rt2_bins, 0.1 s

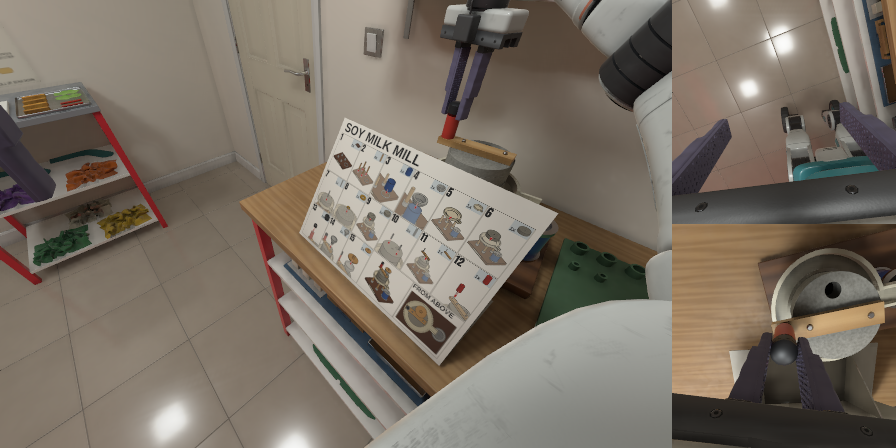R 506 -538 288, 0 0 -100, -100 3 0, 29. L 416 146 373, 0 0 -100, 0 -100 0, 128. Base. Head -30 43. Camera 142 -42 493, 63 -37 -68, -50 -87 0

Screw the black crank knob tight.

0 128 128 128 128 129 89 255 128 128 128 128 128 128 0 128 128 128 128 128
